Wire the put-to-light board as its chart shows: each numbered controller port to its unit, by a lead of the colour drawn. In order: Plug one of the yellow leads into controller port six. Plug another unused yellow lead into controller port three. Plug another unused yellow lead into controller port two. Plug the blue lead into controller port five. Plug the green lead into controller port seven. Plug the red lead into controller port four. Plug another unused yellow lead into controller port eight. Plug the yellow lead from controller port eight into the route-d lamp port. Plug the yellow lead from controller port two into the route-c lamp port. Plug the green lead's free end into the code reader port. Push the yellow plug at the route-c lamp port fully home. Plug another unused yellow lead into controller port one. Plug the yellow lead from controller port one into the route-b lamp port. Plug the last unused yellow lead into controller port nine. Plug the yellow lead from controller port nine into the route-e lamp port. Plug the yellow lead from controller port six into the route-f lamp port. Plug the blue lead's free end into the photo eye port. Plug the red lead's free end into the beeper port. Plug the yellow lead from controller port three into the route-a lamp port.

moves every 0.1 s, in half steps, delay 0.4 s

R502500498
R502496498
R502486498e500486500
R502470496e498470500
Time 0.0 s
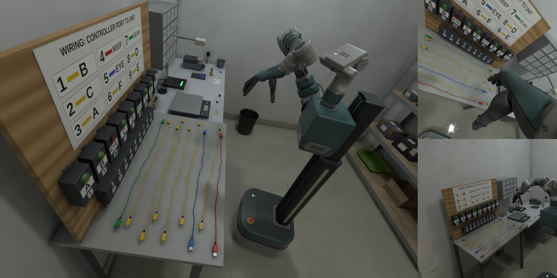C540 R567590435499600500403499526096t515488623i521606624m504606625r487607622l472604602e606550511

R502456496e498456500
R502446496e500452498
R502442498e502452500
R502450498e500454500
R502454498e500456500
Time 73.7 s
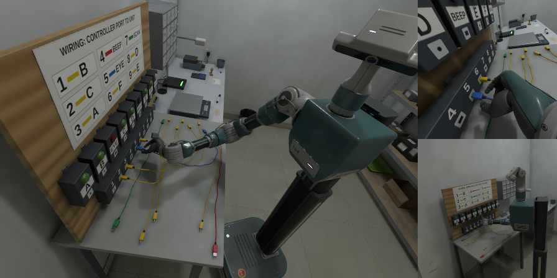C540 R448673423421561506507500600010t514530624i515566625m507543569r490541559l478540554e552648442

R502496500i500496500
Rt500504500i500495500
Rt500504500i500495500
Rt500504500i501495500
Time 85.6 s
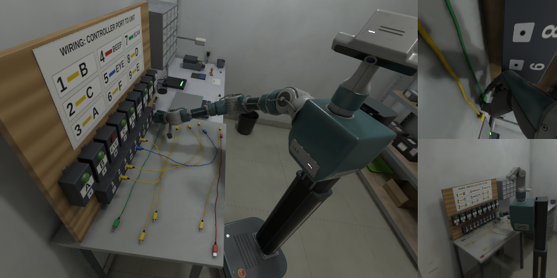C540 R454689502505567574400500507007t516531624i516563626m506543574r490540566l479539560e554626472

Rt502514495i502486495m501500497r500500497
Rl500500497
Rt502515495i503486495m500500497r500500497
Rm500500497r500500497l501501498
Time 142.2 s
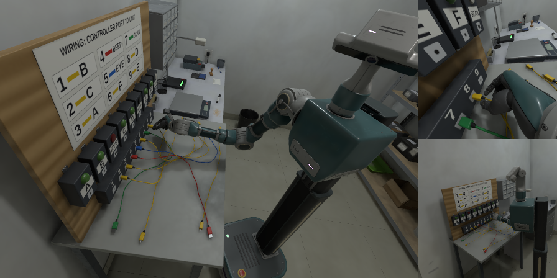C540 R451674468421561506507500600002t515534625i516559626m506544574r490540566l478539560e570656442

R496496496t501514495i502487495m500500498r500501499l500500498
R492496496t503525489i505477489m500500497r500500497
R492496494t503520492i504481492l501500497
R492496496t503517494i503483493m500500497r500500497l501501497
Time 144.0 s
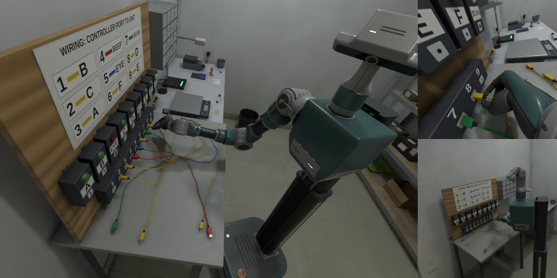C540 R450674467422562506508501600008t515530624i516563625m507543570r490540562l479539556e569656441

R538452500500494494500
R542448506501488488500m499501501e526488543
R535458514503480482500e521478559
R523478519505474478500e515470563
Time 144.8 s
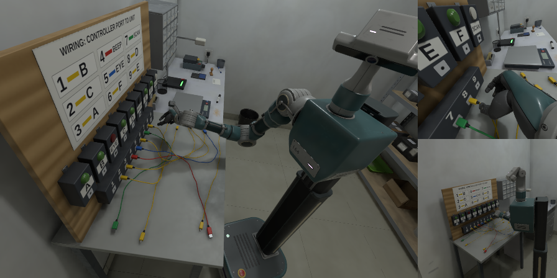C540 R459664469426567501500499600016t515525624i516569625m506543574r490540566l479539559e575655449

R507492522497468476500
R507494520497468476500
R507496520497466478500
R507498518495466478500
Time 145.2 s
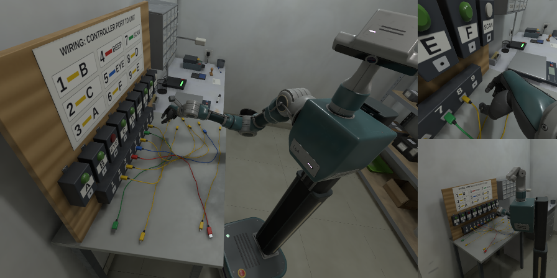C540 R461663474443581487476499597016t515525624i516569625m506544574r490540566l479539559e576645464

R507496518495466480500e490452541
R507496520495466480500
R509498520493464482500
R509498520493464482500
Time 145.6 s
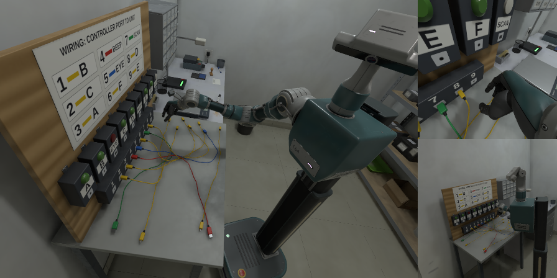C540 R463663478461588473455507589016t515525624i516569625m506544574r490540566l479539559e575636473

R509498520495464484500
R509500520495462488500
R511502519495460490500
R513502521498460494500
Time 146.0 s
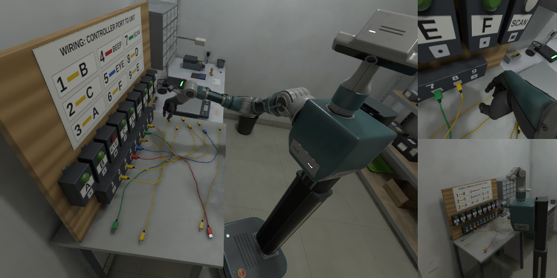C540 R465663481481591462436518575016t515525624i516569625m506544574r490540566l479539559e573628479

R515502523502460498500
R517504523506462502500
R519504523510464507500
R521506523515466511500
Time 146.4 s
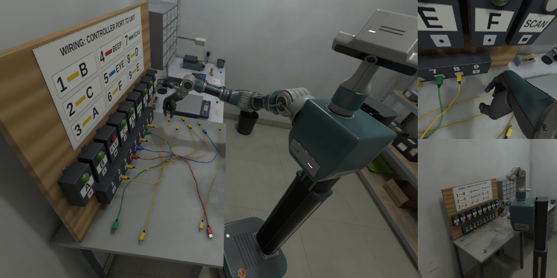C540 R467663485498590457422525557016t515525624i516569625m506544574r490540566l479539559e570623481

R523508521521468515500
R523508519525472519500
R523508517527478521500
R523508515527480521500
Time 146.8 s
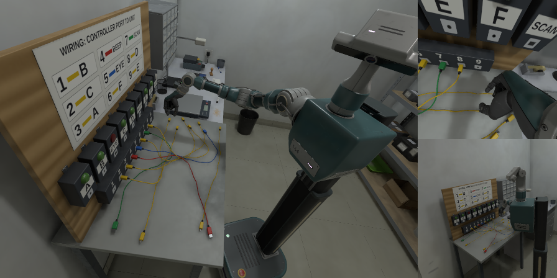C540 R470664491509592463408522533016t515525624i516569625m506544574r490540566l479539559e570621483

R523506513529482522500
R523508513531486522500
R523508513531488520500
R521508513533488518500
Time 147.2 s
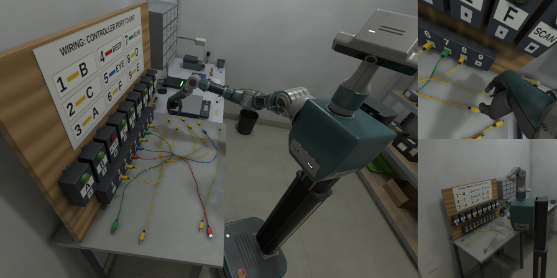C540 R474667496502598481402505518016t515525624i516569625m506544574r490540566l479539559e579624483

R521510511533490518500
R521512511535490518500
R521512511535490516500
R519510513537490514500
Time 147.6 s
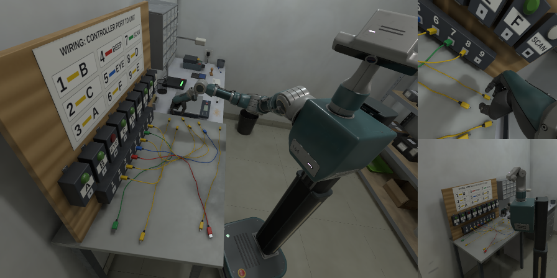C540 R478668500488599502401488506016t515525624i516569625m506544574r490540566l479539559e589629481

R519510513537490512500
R521512513537488510500
R521514515536488506500
R519512515534488502500
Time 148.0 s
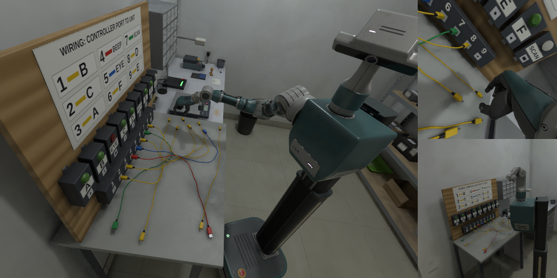C540 R481671504476594525403476495016t515525624i516569625m506544574r490540566l479539559e598634478

R513506509522492501500
R506502504510496501500
hold
hold
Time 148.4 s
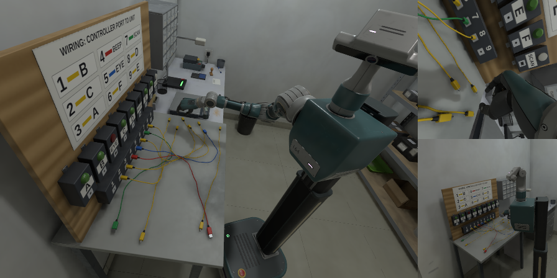C540 R485672507468584543405473482016t515525624i516569625m506544574r490540566l479539559e603635476

hold
hold
R500498496
hold
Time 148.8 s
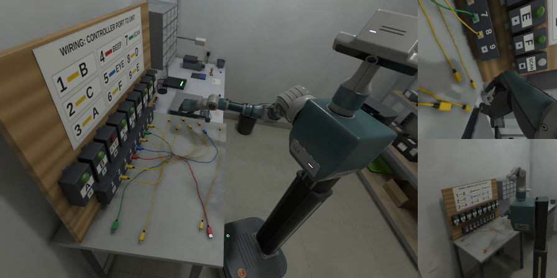C540 R486673509466579550406475476016t515525624i516569625m506544574r490540566l479539559e606635476

R500498496
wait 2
R506504506514492495500
R513510513526484493500
R515518515529478488500
R513522509527478487500
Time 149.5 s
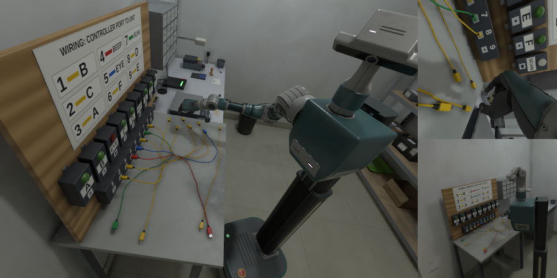C540 R486673509466579550406475476016t515525624i516569625m506544574r490540566l479539559e605635475

R506520504523482487500
R504520498519484489500
R502516498514488491500
R502510498510492493500
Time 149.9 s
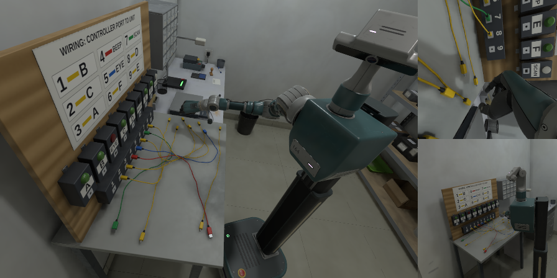C540 R488676512464572560409487460016t515525624i516569625m506544574r490540566l479539559e607628481

R500506498
R500502496502498498500
R500500498502498500500
R502500498502498500500
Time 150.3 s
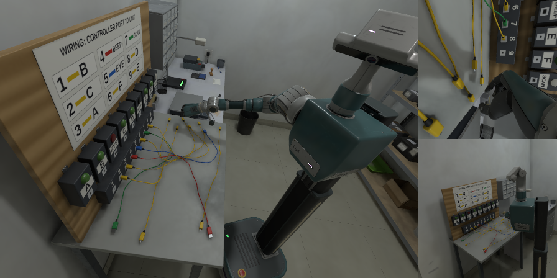C540 R488679513463567564413498452016t515525624i516569625m506544574r490540566l479539559e605624483

hold
hold
hold
R494508504500502500500
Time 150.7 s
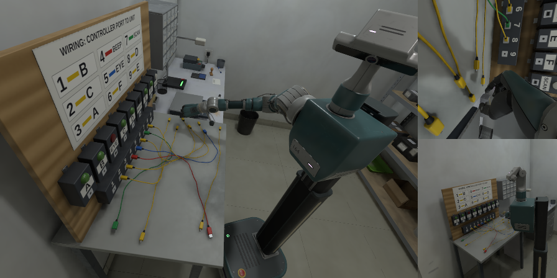C540 R488680513463566565413499450016t515525624i516569625m506544574r490540566l479539559e605624484

R489520513500504500500
R487530519500506500500
R489532517500506500500
R494528508
R498522500
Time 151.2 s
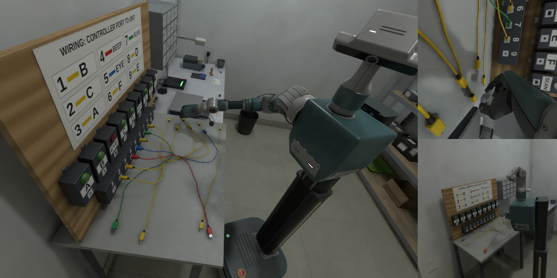C540 R487682514463567565413499451016t515525624i516569625m506544574r490540566l479539559e603625483

R502514498
R502508498
hold
R500502498
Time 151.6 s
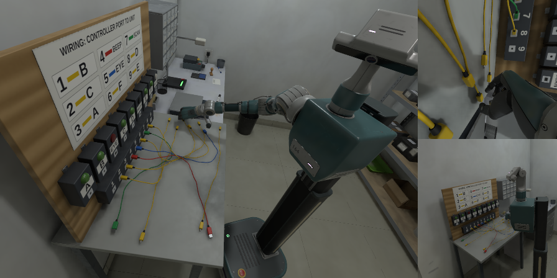C540 R486688516465567566411500454016t515525624i516569625m506544574r490540566l479539559e600628482

hold
hold
hold
Rt500501500i500498500
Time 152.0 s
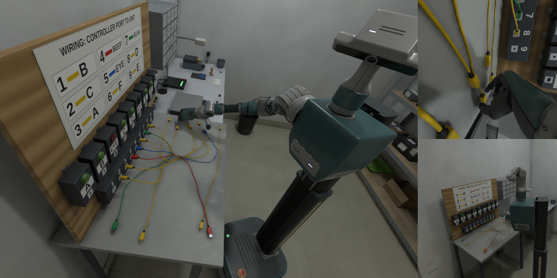C540 R486689516465567566411499454016t515525624i516569625m506544574r490540566l479539559e599629481

Rt500504500i500496500
hold
Ri500495500
Rt500503500i500495500
Ri500495500
Rt500503500i500495500
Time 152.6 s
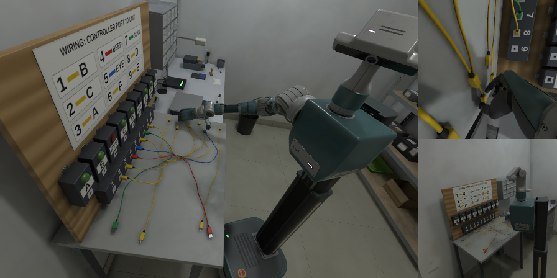C540 R486690516465567566411499454012t515528624i516566625m506544574r490540566l479539559e599629481

Rt500503500i500495500
Rt499503500i500495500
Rt499503500
Rt500503499i501495498
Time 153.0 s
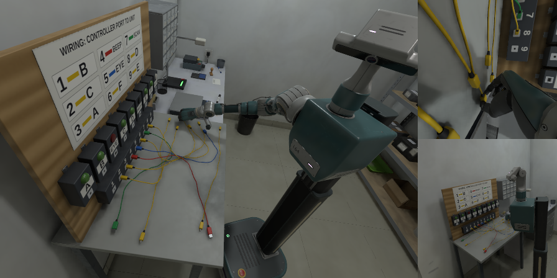C540 R486690516465567566411500454006t516531624i516560626m506544574r490540566l479539559e599628481

Rt501509497i502490496m500500497r500500497l500500498
Rt502514495i503486494
Rl501500497
R502496496t502514496m501500497r500500497
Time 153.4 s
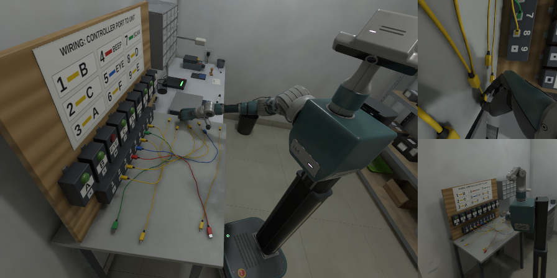C540 R486690516465567566411499454004t515532624i516558626m506544574r490540566l479539559e599628481

R502484496i501487495m501500497l501501498
R500468496m500500497r500500497l500500498
R495450482500496500500m500500497r500500497l500500498
R490444464502490498500
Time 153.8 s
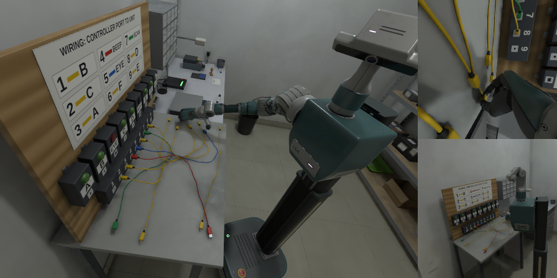C540 R486689516465567566411499454002t515533624i517556625m506544571r490540563l479539557e599629481

R481444439502486496500m500500497r500501497l500501498
R474448421504482492500
R469452410505482488500m500500497l500501498
R467454408507484484500
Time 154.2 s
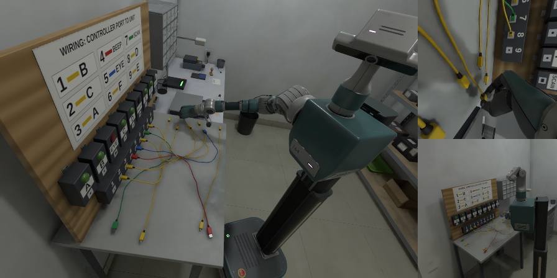C540 R485681513463567565413500451002t515533624i516556625m506544567r491540559l479540554e601625484

R467454410507488484500m500501498r499501499
R467452410507488482500l500501499
R467454410507486482500
R467452410505484484500
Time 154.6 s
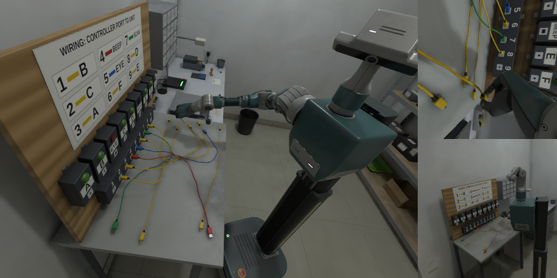C540 R478671496461567563419509441002t515533624i516556625m507544564r491541557l479541552e596620487

R471454411501482488500r500502499
R473452411497480490500
R475452411494474494500
R477452411490470501500
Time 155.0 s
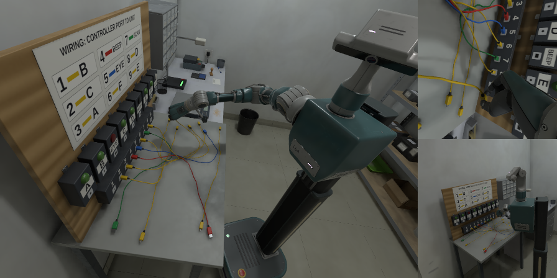C540 R471662478463569563427521435003t515533624i516556625m507545563r490542557l478542551e582613489

R481456415488466505500
R484456419486464507500
R486458423487462511500
R486460427487462513500
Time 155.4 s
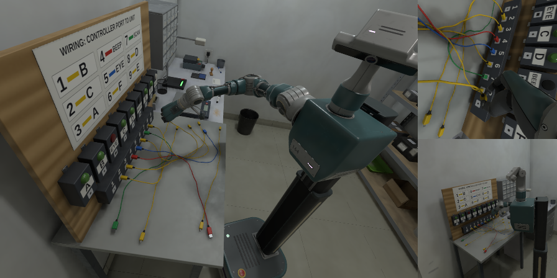C540 R465652460456572554440522423003t515533624i516556625m507545563r490543556l478542551e571602491

R486464427487464511500e478464499
R484462429487464511500e476468497
R484464433489466511500e479512491
R483466435491468511500
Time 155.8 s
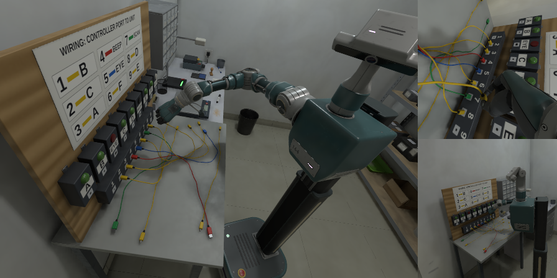C540 R461644443440572534462511408003t515533624i516556625m507545563r490543556l478542551e567595491

R475476443492474506500
R462486456496482504500
R459500474498488502500
R465506488
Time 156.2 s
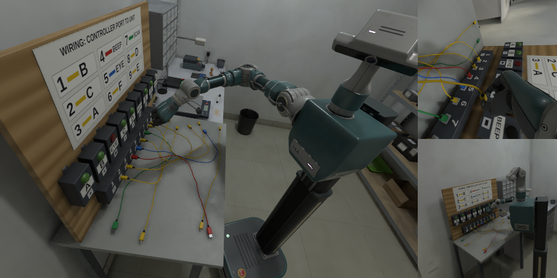C540 R457637431430570515481503402003t515533624i516556625m507545563r490543556l478542551e563592490

R478506497t503514496i502488496
R490502501
R496500500
R498500500
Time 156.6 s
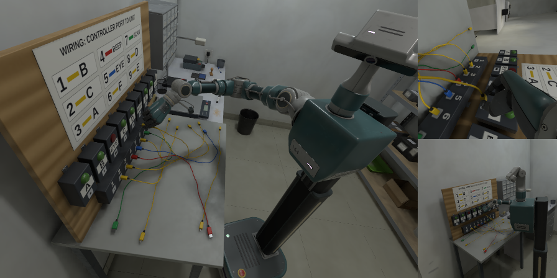C540 R449636422427569504494500400003t515533624i516556625m507545563r490543556l478542551e555609482

hold
R500500500
hold
hold
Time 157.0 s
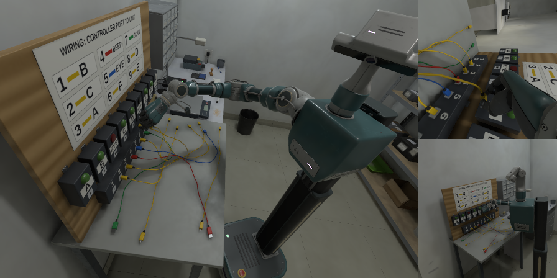C540 R447637423427568504494500400003t516534624i516557626m507545563r490543556l478542551e554611481

hold
hold
R504498498
R506498498
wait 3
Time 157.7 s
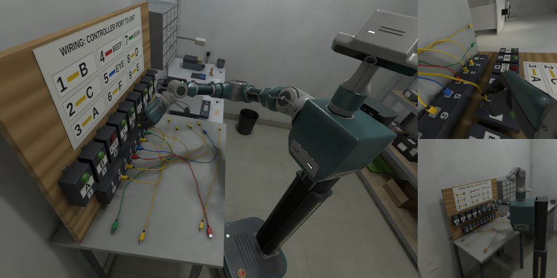C540 R446637423427568505493500400003t516534624i516557626m507545563r490543556l478542551e554611480

R496496500
R490496501
R486496501
R488498499
R490498501t501512496i503486495
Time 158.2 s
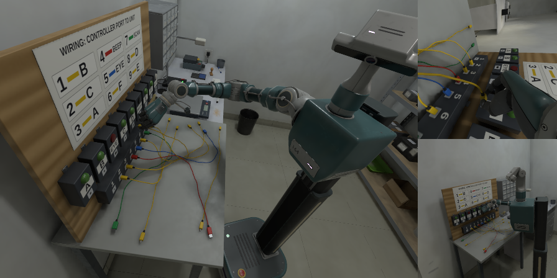C540 R447637423427568505493500400003t516534624i516557626m507545563r490543556l478542551e554611481

R494498500
R496496500
R498498500
R498498500
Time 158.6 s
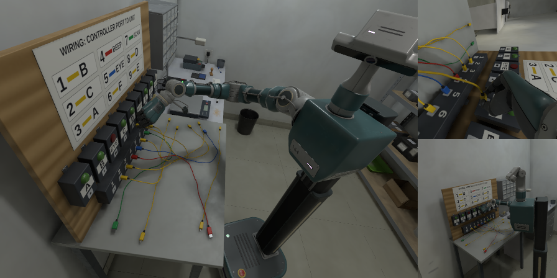C540 R444637423427569505493500400003t516534624i516557626m507545563r490543556l478542551e552613478

hold
hold
hold
hold
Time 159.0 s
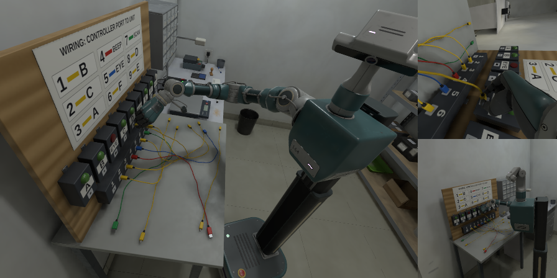C540 R443637423427569505493500400002t516534624i518557626m507545563r490543556l478542551e551613478

R498498500
R496498500t502519493i502480491
Rt503521492i503477490
R496500500t503522491i503476489
R496500500
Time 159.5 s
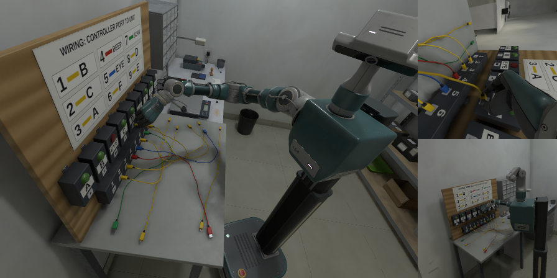C540 R443637423427569505493500400002t516534624i518557626m507545563r490543556l478542551e551613478

hold
R496498502
hold
hold
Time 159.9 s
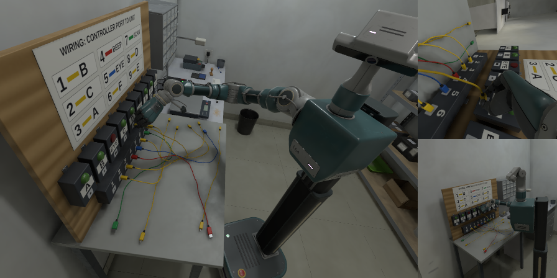C540 R442637423428569504494500400002t517534624i516557625m507545563r490543556l478542551e550613477

R494498502
R492498502
R492500502
R492500502
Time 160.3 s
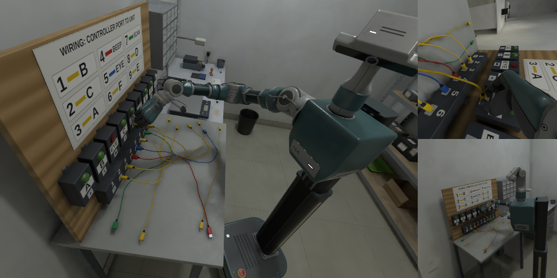C540 R442637423428569504494500400002t517534623i516557625m507545563r490543556l478542551e550613477

R492500504t500522492
hold
hold
R494498502
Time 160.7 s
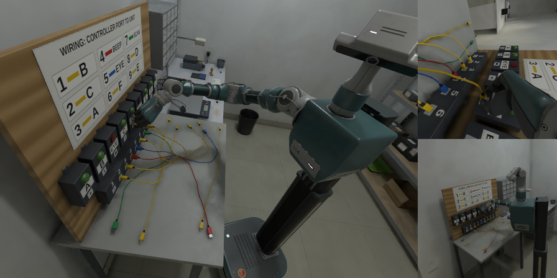C540 R442637423428569504494500400002t518534623i516557625m507545563r490543556l478542551e550614477

hold
hold
R494500502t501526489i505473487
R492500504t502529487i506470485
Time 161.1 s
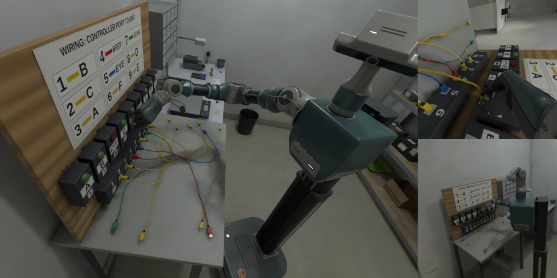C540 R441637423428569504494500400002t517534624i516557625m507545563r490543556l478542551e550614476

Ri506469484
Rt502529487
hold
hold
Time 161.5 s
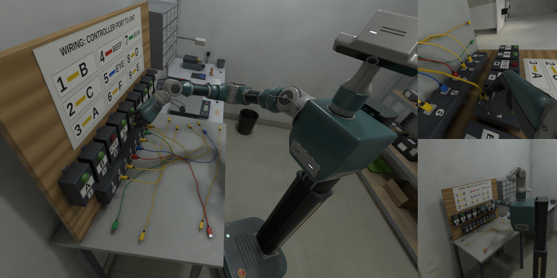C540 R441637423428569504494500400001t516534624i516557625m507545563r490543556l478542551e549614476

R498498500t501515495i503483494
R502498498500500500500t500499500i500499500
Ri499501500
Rt500498500i498501499
Rt500498500i499501499
R504494498t500498500i500502500
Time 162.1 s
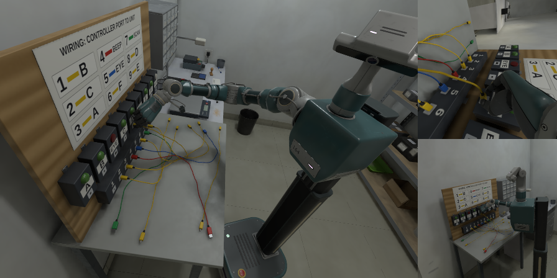C540 R441637423427569504494500400002t517534624i518558626m507545563r490543556l478542551e549614476

R516482497t499492500i499509500m500498503r500498503l500499503
R528466499i499509500m500499504r500499503l500498504
R544454508500504498500t499495501i499506500m500499508r500498506l501498506
R553452519498508494500r500499503
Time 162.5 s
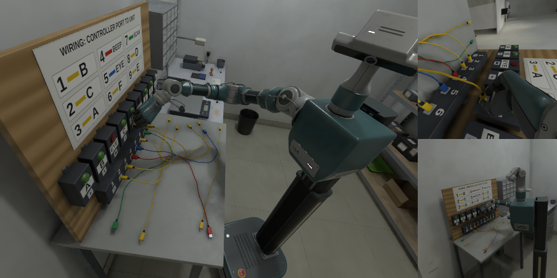C540 R441637423428569504494499400006t517532624i516560625m507545563r490543556l478542551e549614476

R552470535495514490500r500497504l500500503
R543492548493516486500m500500502r500498503l500500502e544416544
R537504554491518484500m500500502r500499503l500500502e540398538
R529506551493516482500m500500502e529420524
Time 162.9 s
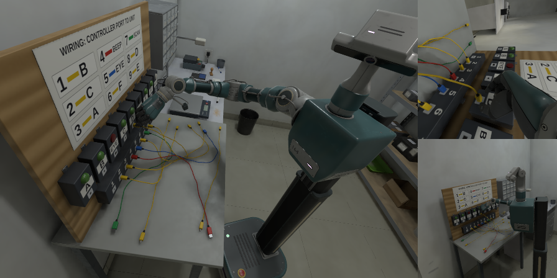C540 R447630425428569505492499400016t516525624i515569626m507543569r490541561l478540556e554606483

R524512543493512482500m500500502r500501502e523484511
R520516543493512482500e520538503
R519522555493514478500
R518530567495518472500
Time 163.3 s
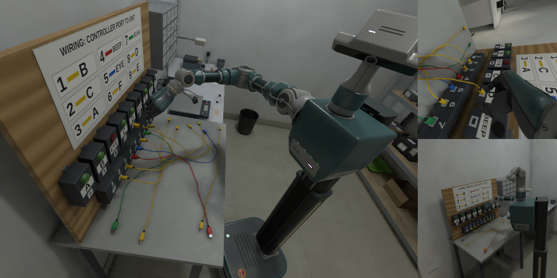C540 R454628434435575509482496402016t516525625i515569626m507543572r490539564l478539558e561592489

R514542577496524470500
R511552586501528474500
R509556586507532482500
R506554582511534489500
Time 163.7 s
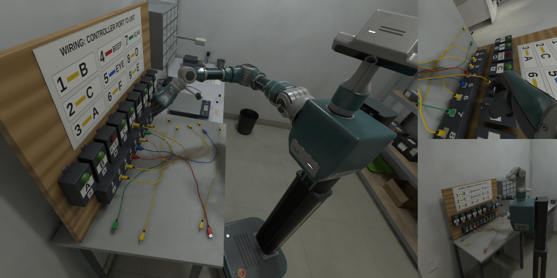C540 R459632445448585510471494405016t516525625i515568626m507543574r490540566l478539559e566594491

R508548572516536497500
R509544562518534505500
R511540552521534511500
R511538548521534515500e528520503
